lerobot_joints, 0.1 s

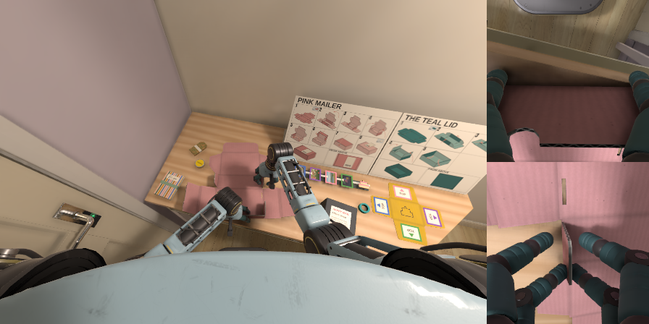R joints 12 -6 -13 73 5 -84 -75, 446 -89 54, 1 16 -99, 2 99 16, 23, tips 19 -21 131, 19 18 130, -19 6 131, -19 -6 130. L joints -3 7 -43 89 2 -81 -47, 294 45 13, 2 0 -100, 1 100 0, 112, tips 18 66 131, 19 -66 131, -19 -67 131, -19 67 130. Torso joints 872. Base. Head 0 60. Camera 114 0 776, 50 0 -86, 0 -100 0
{"right_j1.pos": 12.2, "right_j2.pos": -6.5, "right_j3.pos": -12.8, "right_j4.pos": 72.6, "right_j5.pos": 5.2, "right_j6.pos": -83.6, "right_j7.pos": -75.4, "right_grip.pos": 21, "right_thumb_x.pos": 18.7, "right_thumb_y.pos": -21.2, "right_thumb_z.pos": 131.0, "right_index_x.pos": 18.6, "right_index_y.pos": 18.2, "right_index_z.pos": 130.2, "right_middle_x.pos": -18.6, "right_middle_y.pos": 6.5, "right_middle_z.pos": 130.5, "right_ring_x.pos": -18.6, "right_ring_y.pos": -5.9, "right_ring_z.pos": 130.1, "left_j1.pos": -3.4, "left_j2.pos": 6.7, "left_j3.pos": -43.4, "left_j4.pos": 88.7, "left_j5.pos": 2.0, "left_j6.pos": -80.6, "left_j7.pos": -47.0, "left_grip.pos": 100, "left_thumb_x.pos": 18.3, "left_thumb_y.pos": 66.5, "left_thumb_z.pos": 130.8, "left_index_x.pos": 18.6, "left_index_y.pos": -66.2, "left_index_z.pos": 131.1, "left_middle_x.pos": -18.6, "left_middle_y.pos": -66.7, "left_middle_z.pos": 130.7, "left_ring_x.pos": -18.6, "left_ring_y.pos": 66.7, "left_ring_z.pos": 130.5, "t1.pos": 871.8, "forward.pos": 0.0, "left.pos": 0.0, "turn_left.pos": 0.0, "pan.pos": 0.0, "tilt.pos": 59.9}

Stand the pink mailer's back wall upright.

{"right_j1.pos": 11.4, "right_j2.pos": -6.5, "right_j3.pos": -13.0, "right_j4.pos": 74.6, "right_j5.pos": 5.1, "right_j6.pos": -84.7, "right_j7.pos": -75.1, "right_grip.pos": 21, "right_thumb_x.pos": 18.7, "right_thumb_y.pos": -22.0, "right_thumb_z.pos": 131.0, "right_index_x.pos": 18.6, "right_index_y.pos": 19.2, "right_index_z.pos": 130.4, "right_middle_x.pos": -18.6, "right_middle_y.pos": -29.6, "right_middle_z.pos": 102.0, "right_ring_x.pos": -18.6, "right_ring_y.pos": 29.0, "right_ring_z.pos": 103.2, "left_j1.pos": -2.4, "left_j2.pos": 6.0, "left_j3.pos": -43.1, "left_j4.pos": 85.7, "left_j5.pos": 2.9, "left_j6.pos": -80.1, "left_j7.pos": -47.7, "left_grip.pos": 100, "left_thumb_x.pos": 18.3, "left_thumb_y.pos": 66.3, "left_thumb_z.pos": 131.6, "left_index_x.pos": 18.6, "left_index_y.pos": -64.6, "left_index_z.pos": 131.5, "left_middle_x.pos": -18.6, "left_middle_y.pos": -60.6, "left_middle_z.pos": 132.9, "left_ring_x.pos": -18.6, "left_ring_y.pos": 51.7, "left_ring_z.pos": 136.3, "t1.pos": 870.9, "forward.pos": 0.0, "left.pos": 0.0, "turn_left.pos": 0.0, "pan.pos": 0.0, "tilt.pos": 59.9}
